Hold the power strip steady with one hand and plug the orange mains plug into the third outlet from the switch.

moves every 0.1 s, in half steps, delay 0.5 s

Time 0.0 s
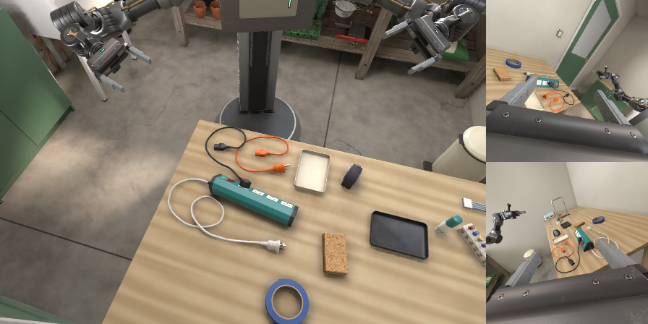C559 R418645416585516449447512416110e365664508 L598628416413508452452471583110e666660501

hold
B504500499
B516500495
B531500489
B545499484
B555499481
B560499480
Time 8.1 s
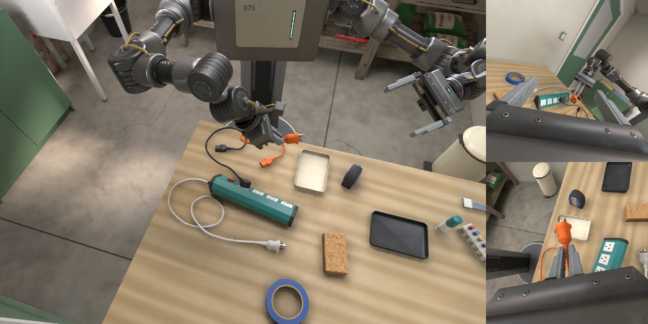C559 R521661372562578512512506401008e427619397 L585628365408508461461471587110e661660442

R498472501532526488500
R498472501532526488500
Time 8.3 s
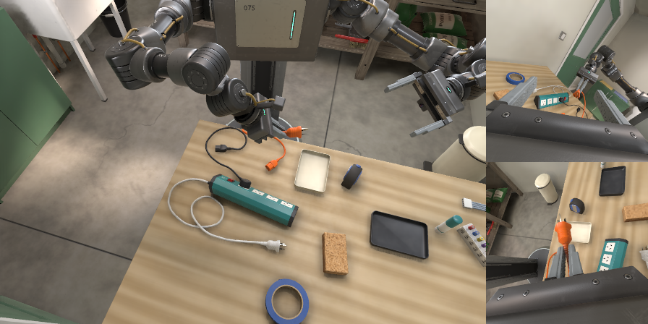C559 R522655372566574515504516401008e427619397 L585628365408508461461471587110e661660442

R498472501532526488500
R498472501532526488500
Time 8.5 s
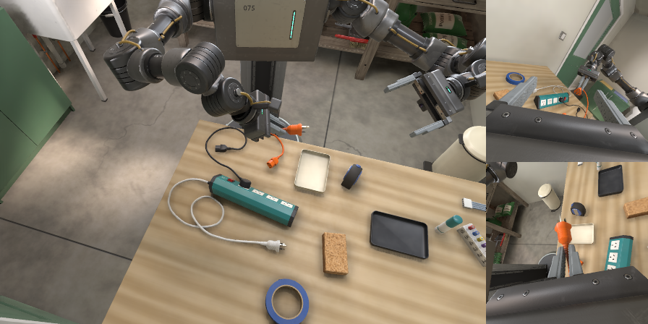C559 R521652372570570516496526403008e425621397 L585628365408508461461471587110e661660442

R497472499532526488500
R497472499532526488500 L498498501500500500460
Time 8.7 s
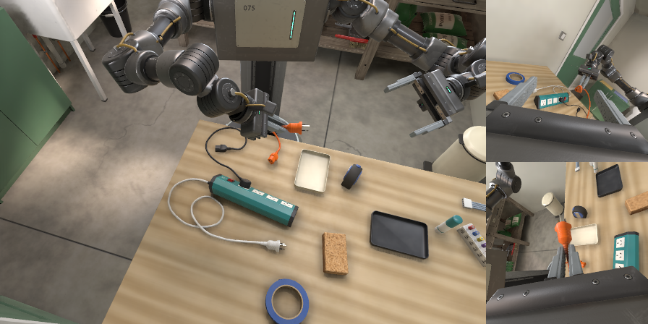C559 R521650372574565517489536407008e423623398 L585628365408508461461471587110e661660442

R497472499532526488500 L493496503507496502460
R497472499532526488500 L487494505512492504460
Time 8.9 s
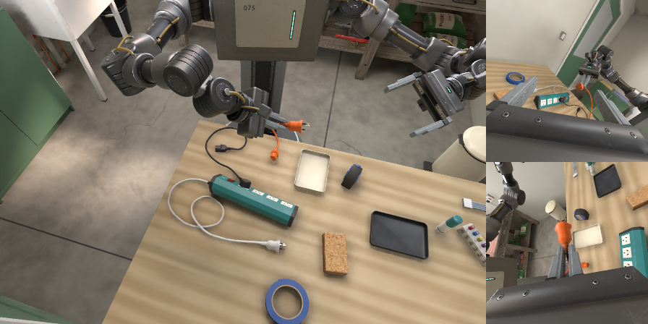C559 R521647372578561517483546413008e422626398 L585628365408508461461471587110e661660442

R497472497532528488500 L477490507522488507500
R497472499532526488500 L471488507529484510460
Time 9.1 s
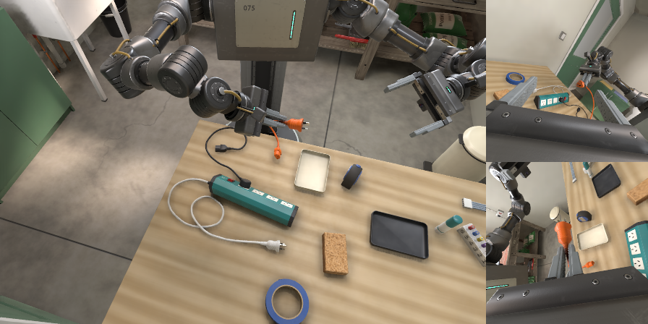C559 R521645372580557517479553418008e421627398 L585628365408508461461471587110e661660442

R497472499532526488500 L465486509535482513465
R497472499532526488500 L463486510537480512500
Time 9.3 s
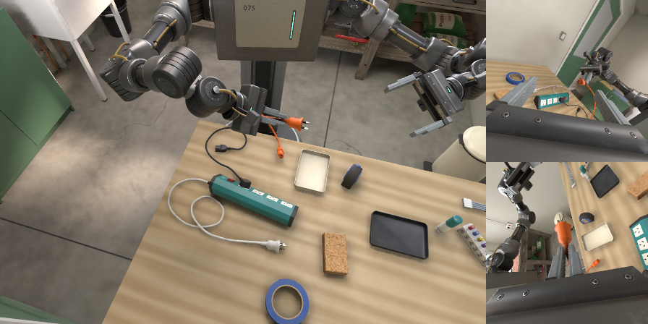C559 R521642372584551515474564428008e418631399 L585628365408508461460469587110e661660441

R497472497532526488500 L463484510537480512500
R497472497532526488500 L463484510537478512500
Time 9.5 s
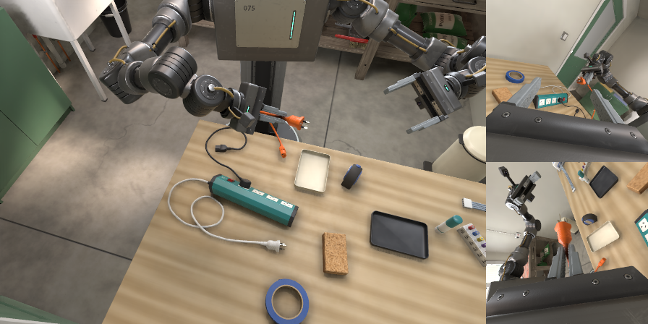C559 R520640372588547512470572437008e417635399 L583627365410509458458464583081e661661441

R497472497532526488500 L464486511538478511500
R496472495532526488500 L464486511538480511500
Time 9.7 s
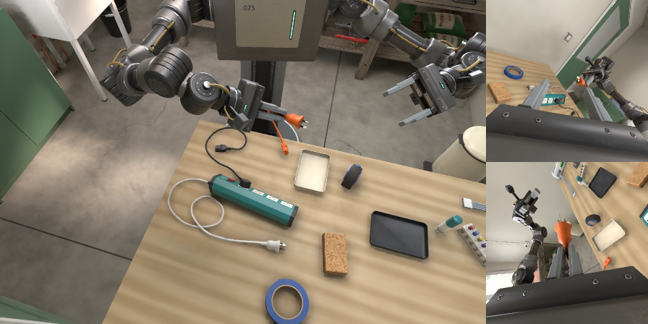C559 R520637372590542509468579448008e415637400 L580626366412510454455453576052e661661440

R496472495532526488500 L464484511539480513500
R495474498532526488500 L462484512537480514500
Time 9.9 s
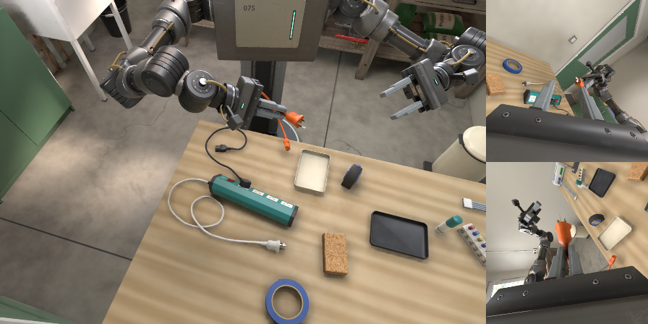C559 R520634371592538505467585459008e414640401 L577624367415513449452443566046e660660438

R495474498532526488500 L463482514537480512500
R495474498532526488500 L461480517537480512500e489424464
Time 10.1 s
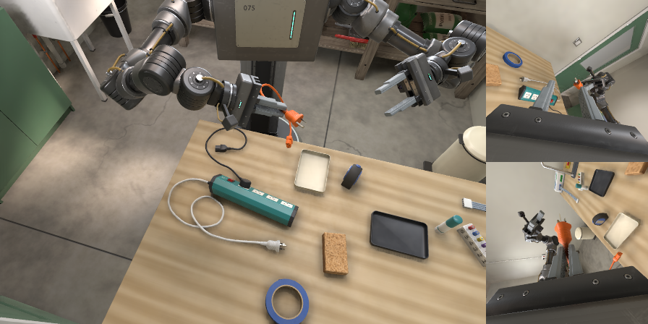C559 R520632371594534501467590471008e413642401 L573623368418516445450433555046e659657436

R496472495532526488500 L461472517538478511500e490398467
R494472496532526488500 L461466521538478511500e489384472
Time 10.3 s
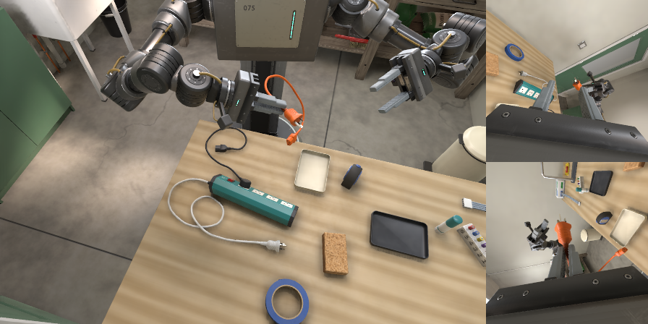C559 R519630371595532498469593480008e413643402 L571622369420519443450427546046e659655434

R494474496532526488500 L458458524539478513500e479374474
R494474496532528488500 L457456527539480513500e473374478
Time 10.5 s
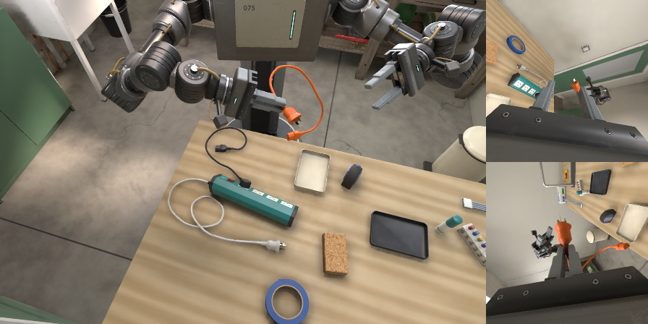C559 R519627370596528491472596496008e412646403 L566620370424524440451419530046e656649428

R494476496530526489500 L457452529538480511500e464370484
R494474496530526489500 L456448529537480512500e460372491
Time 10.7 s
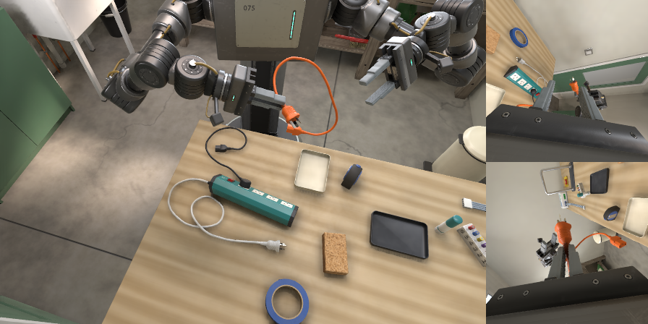C559 R518625370596526487474597505008e412647403 L563619371426527438452415521046e655645426

R494474496532526488500 L456448529538480511500e457372499
R494474496532528488500 L456450529539480513500e455378511
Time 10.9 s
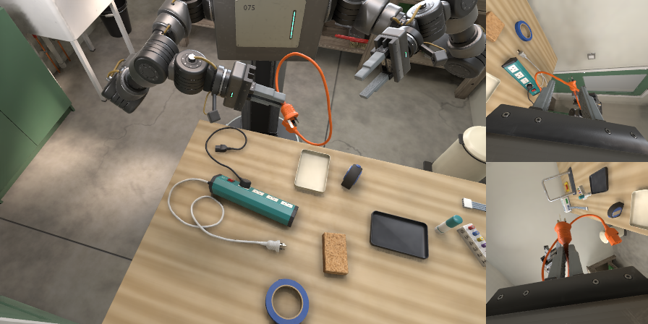C559 R518622369595523480481596520008e411647403 L559614374430533436455411503046e653629422

R492474496530526489500 L452452526539480513500e452386514
R495478498531526491500 L448460520537478512500e448396515
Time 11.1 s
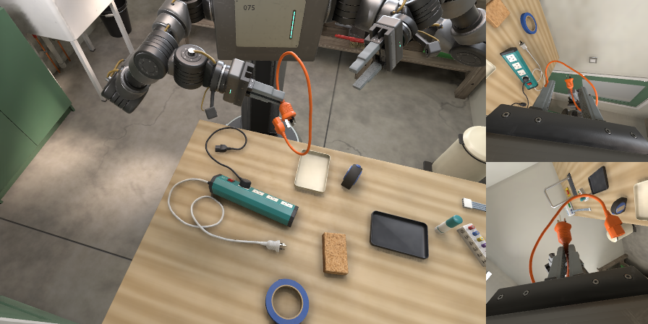C559 R517620369594523476485595529008e411647403 L556611375432537436458410492046e652623421

R495478498527522492500 L435480497537480512500e439408508
R495482498522520492500 L423502476534482511500e434424499
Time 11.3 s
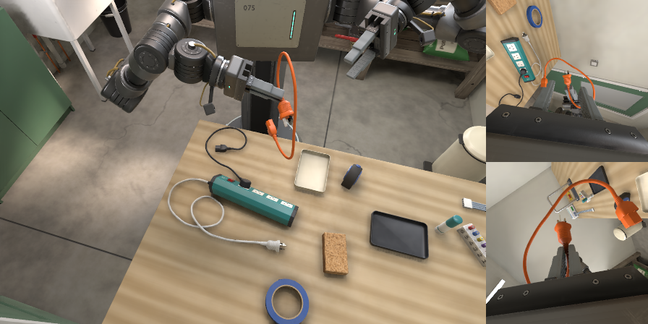C559 R517617368592522469493591542008e412646403 L551605379436544437463410475046e647605420

R495488498517514494500 L422524457527486509500e436452483
R497492497513510495500 L432536449517490506500e439480469
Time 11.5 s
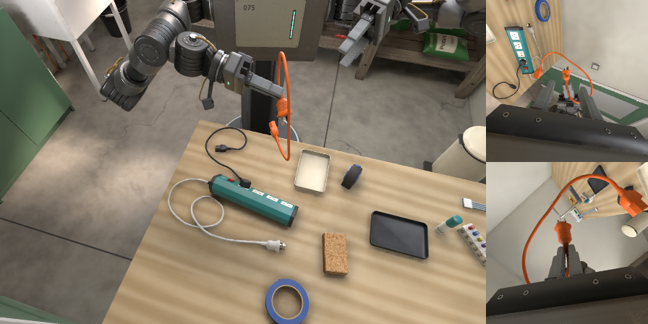C559 R516615368590522463501586551008e412643402 L546601381438549439469413461046e643594421

R499496496507506497500 L449536455510494505500
L463530465508496504500
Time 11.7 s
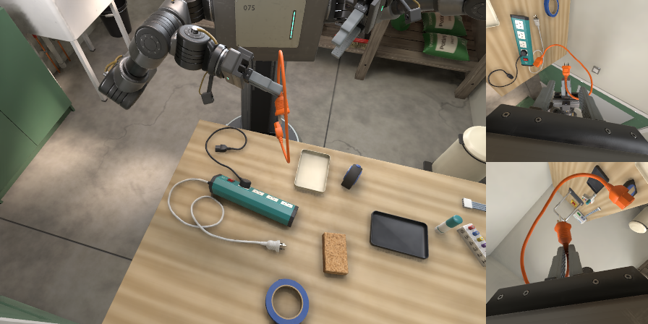C559 R516613368588522459506582557008e412642402 L542598382440553440474416452046e640589422

L480516482
hold
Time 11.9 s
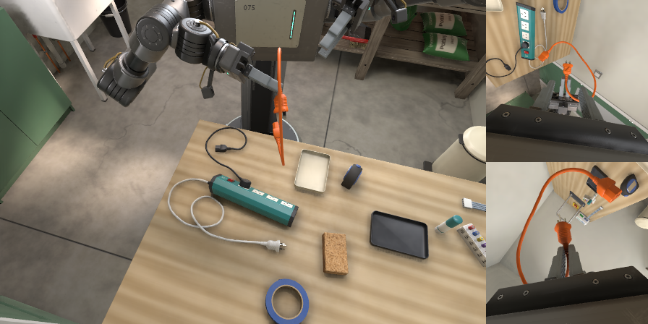C559 R515612368586523455512577562008e412639401 L535599380442558443480421442046e634582422

R499498503
hold
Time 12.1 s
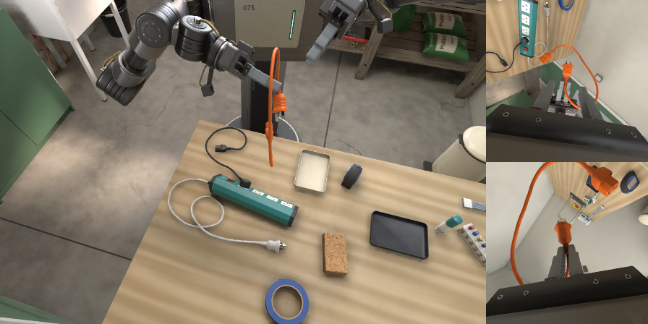C559 R515611367585524453515574565008e413637401 L527603374443560444483425436046e625579418

hold
hold
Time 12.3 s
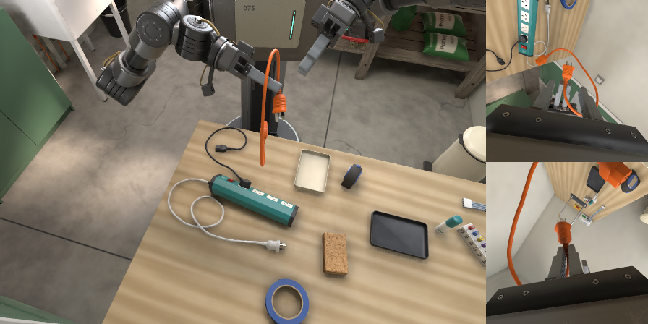C559 R515611367585524453515574565008e413637401 L525605371443561445485426435046e623580416

hold
hold
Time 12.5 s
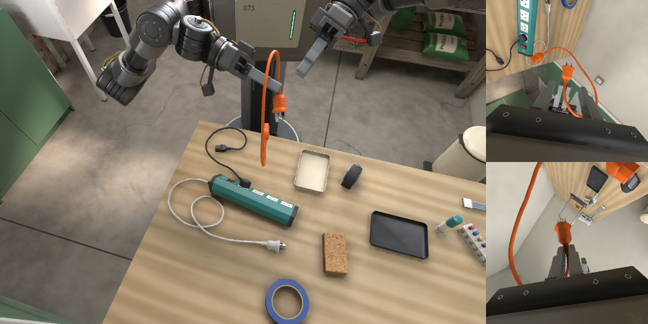C559 R515611367585524453515574565008e413637401 L525605371442560445485426435046e623580416

hold
L500500500
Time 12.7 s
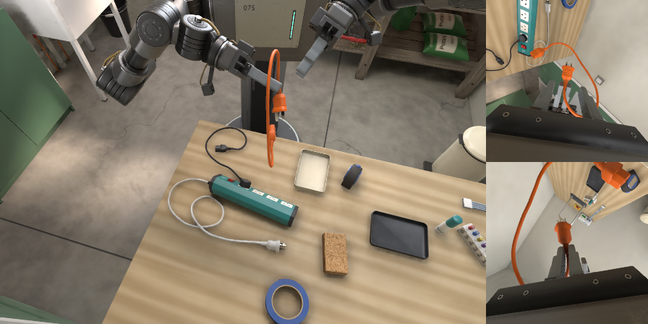C559 R515611367585524453515574565008e413637401 L525605371442560445485426435046e623580416

hold
hold
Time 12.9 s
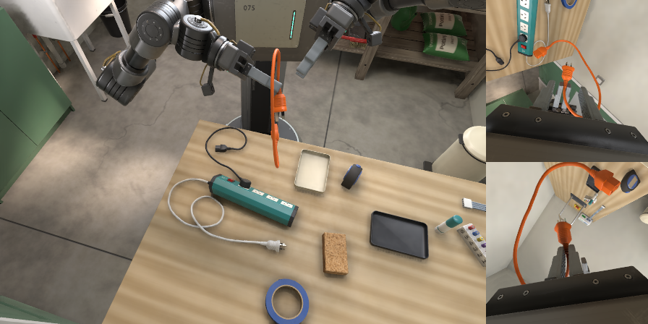C559 R515611367585524453515574565008e413637401 L525605371442560445485426435046e623580416

hold
hold
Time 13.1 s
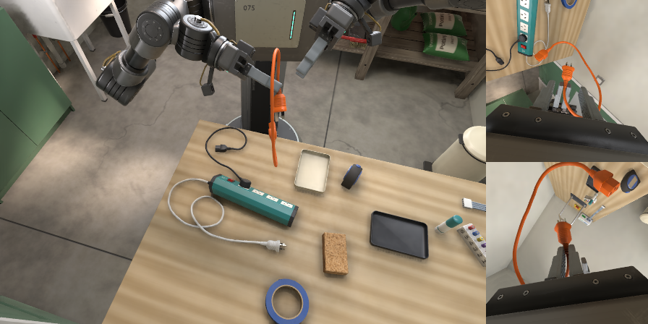C559 R515611367585524453515574565008e413637401 L525605371442560445485426435046e623580416

hold
hold
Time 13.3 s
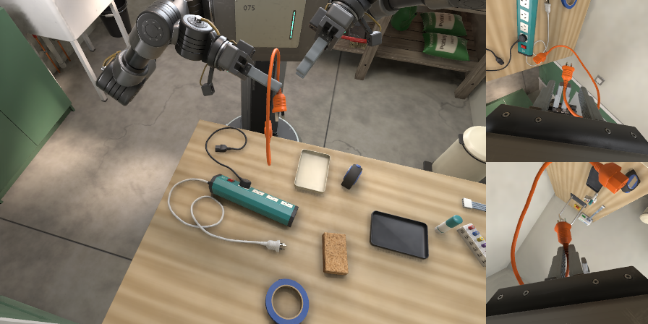C559 R515611367585524453515574565008e413637401 L525605371442560445485426435046e623580416

hold
hold
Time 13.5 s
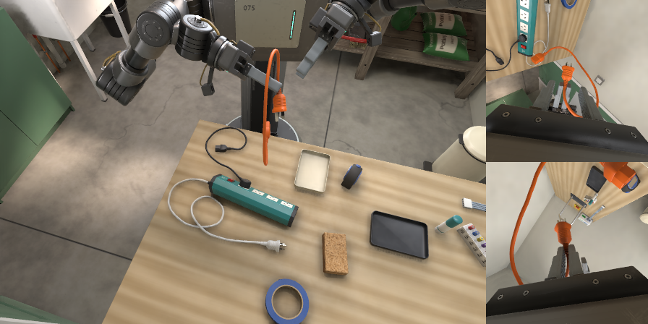C559 R515611367585524453515574565008e413637401 L525606371442560445485426435046e623580416

hold
hold
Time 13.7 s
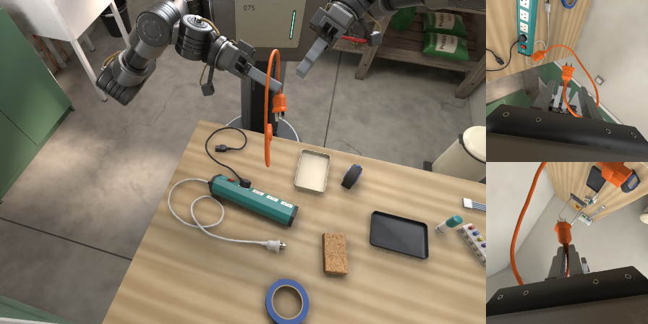C559 R515611367585524453515574565008e413637401 L525605371442560445485426435046e623580416

hold
hold
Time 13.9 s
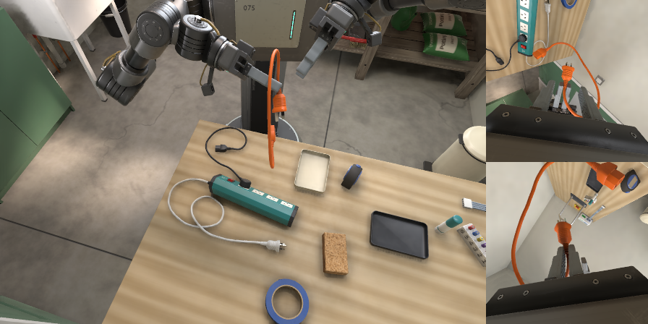C559 R515611367585524453515574565008e413637401 L525606371442560445485426435046e623580416

hold
hold
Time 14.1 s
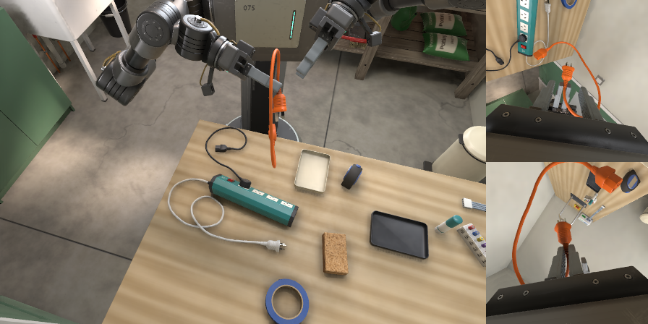C559 R515611367585524453515574565008e413637401 L525606371442560445485426435046e623580416

hold
hold
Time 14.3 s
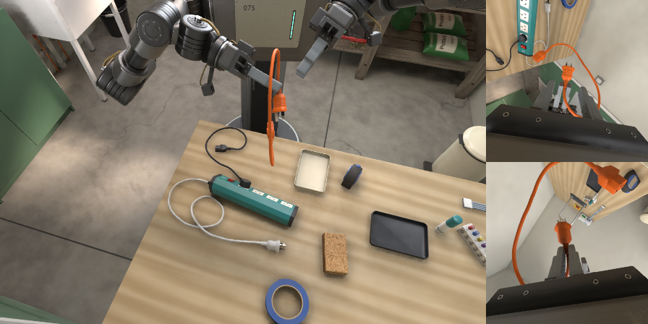C559 R515611367585524453515574565008e413637401 L525606371442560445485426435046e623580416

hold
hold
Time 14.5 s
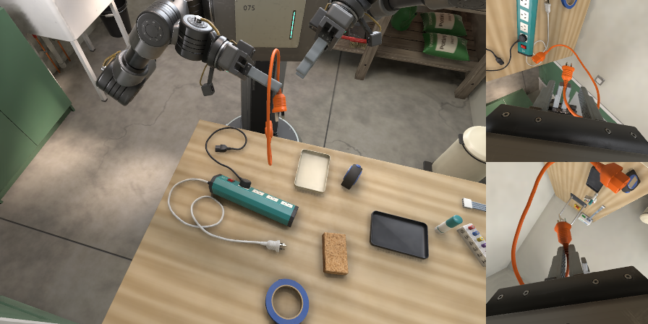C559 R515611367585524453515574565008e413637401 L525606371442560445485426435046e623580416

hold
L490512491
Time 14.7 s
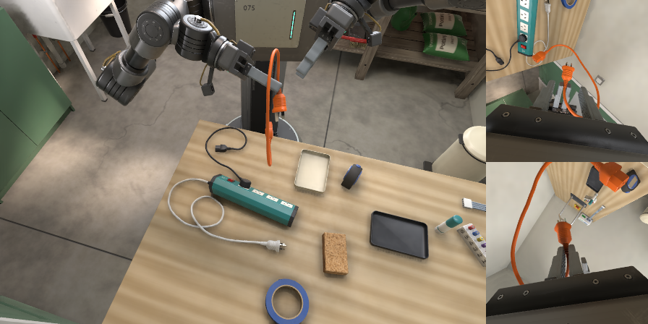C559 R515611367585524453515574565008e413637401 L525606371442560445485426435046e623580416

L479524478499500503500
L468536467
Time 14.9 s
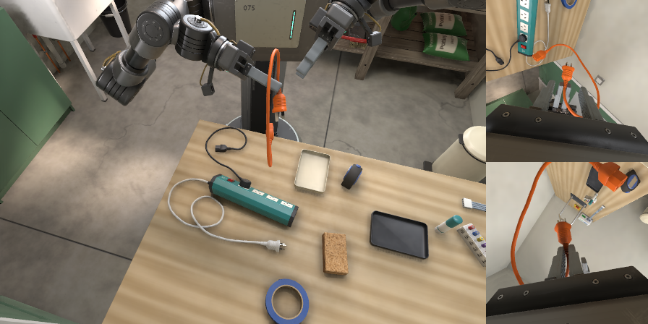C559 R515611367585524453515574565008e413637401 L525606371442560445485426435046e623580416

L464540462500502504500
L463538465
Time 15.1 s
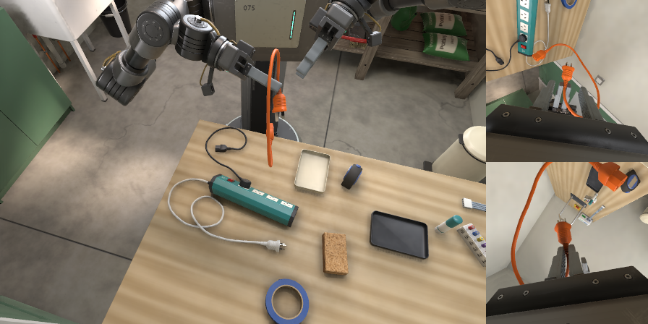C559 R515611367585524453515574565008e413637401 L525606371442560445485426435046e623580416

L470532471
L477522479
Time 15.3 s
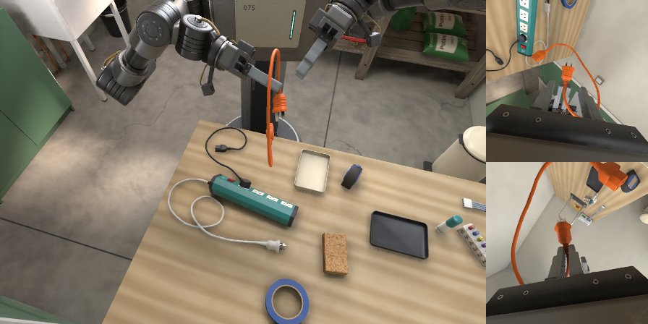C559 R515611367585524453515574565008e413637401 L523607370442560445485426435046e622581414

L484516485
L491508493
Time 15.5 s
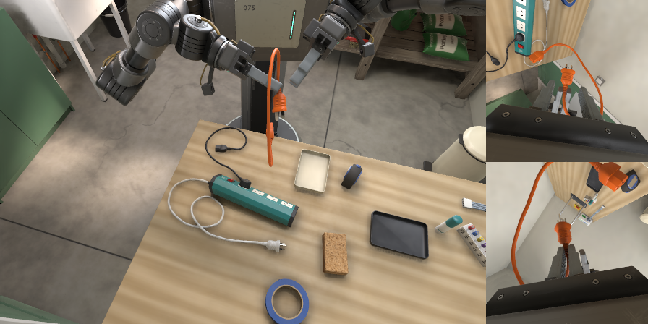C559 R515611367585524453515574565008e413637401 L520611366441559445485425435046e619584411

hold
hold
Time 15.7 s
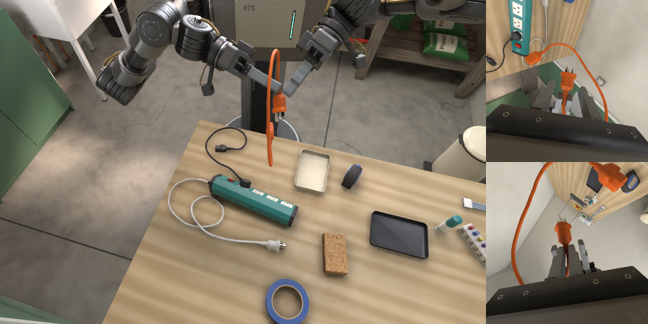C559 R515611367585524453515574565008e413637401 L517614363441559445486425435046e617586408

L500498500498500501460
L500498500500500500460
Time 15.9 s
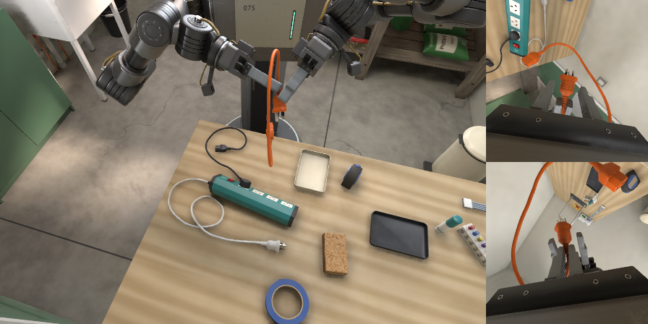C559 R515611367585524453515574565008e413637401 L515616361441559445486425435046e615587407

L500500500500500500460
L499500503500500500466
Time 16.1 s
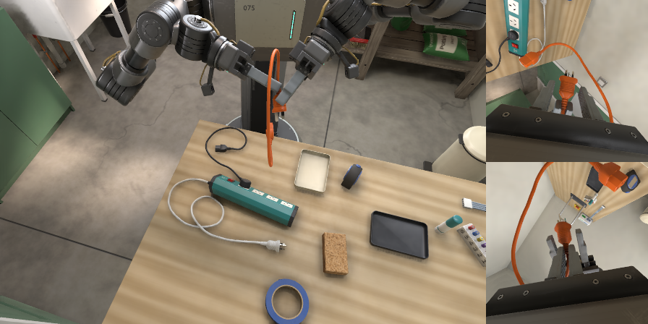C559 R515611367585524453515574565008e413637401 L515617361441559445486425435046e615588406

hold
hold
hold
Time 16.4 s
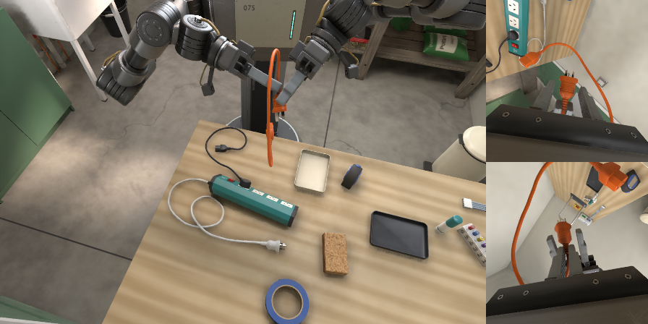C559 R515611367585524453515574565008e413637401 L515616361440558445486425436040e615588406

L500500500
hold
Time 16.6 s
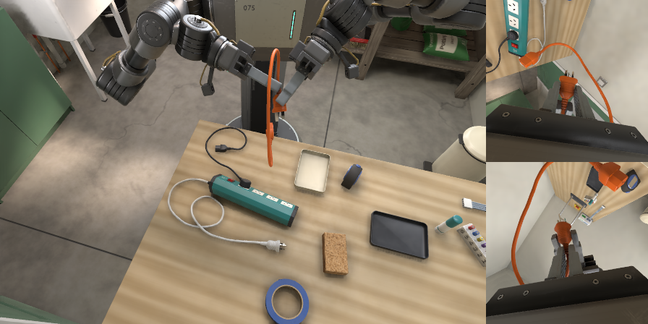C559 R515611367585524453515574565008e413637401 L515617361441559445486425435026e615588406

hold
hold
hold
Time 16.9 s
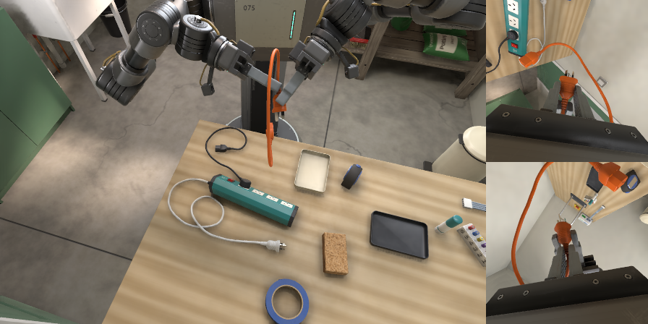C559 R515611367585524453515574565008e413637401 L515617361441559445486425435025e615588406

R500500500500500500522
hold
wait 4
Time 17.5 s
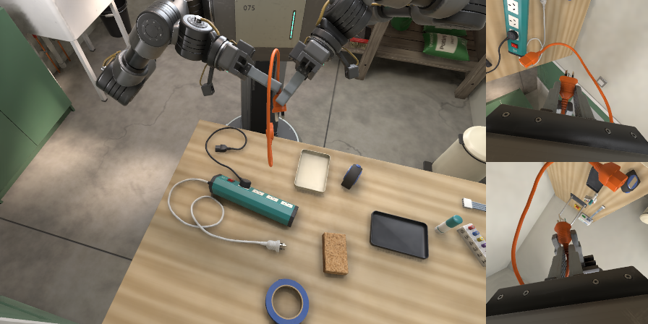C559 R515611367585524453515574565008e413637401 L515617361441559445486425435025e615588406

R492496507
R474492516
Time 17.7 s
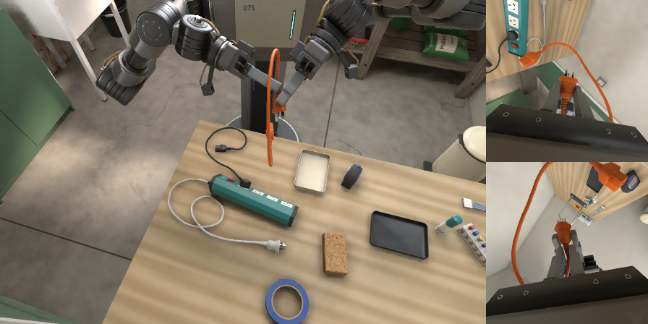C559 R515611367585524453515574565025e413637401 L515617361441559445486425435025e615588406

R450486527
R430480537
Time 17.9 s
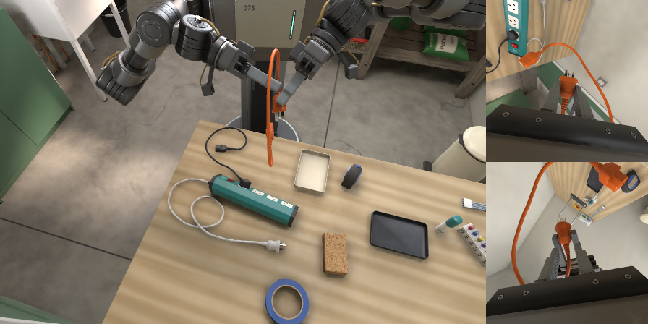C559 R515611367585524453515574565030e413637401 L515617361441559445486425435025e615588406

R418478544e422480542 L499500503499502498500e500500500
R414478543499498503500e410474555 L499502503499506496500e501496502
R412486537493494505540e408484562 L503504501498512490500
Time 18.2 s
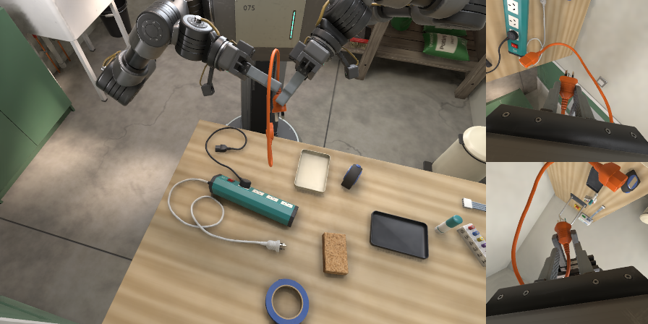C559 R514611368585524453515574565030e411637402 L515617361440559445486425435025e615588406

R412494527488490507540 L503508503497516486500
R419512511481484511540 L506512504497522482500
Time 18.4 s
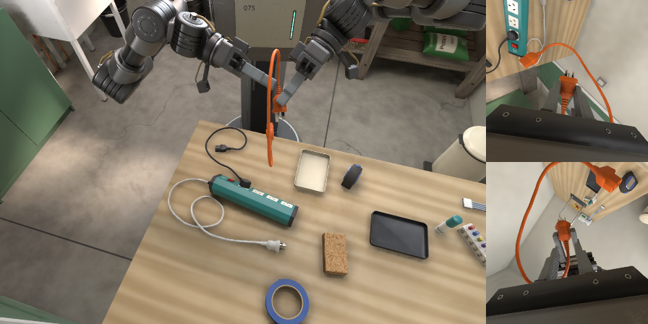C559 R509610370585524453515574565030e406636405 L515617361440559445486425435025e615588406

R434526489473480514539 L504516505497528480500
R451540471470478518500 L507518502497532475500
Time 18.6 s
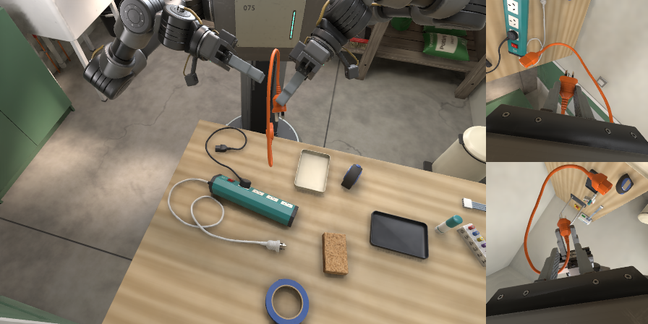C559 R501608374585524453516574565030e398633409 L515617361440559445485425436025e615588406

R464546462468476518500 L508520504496532474500
R470546460468476518500 L508520504496532474500
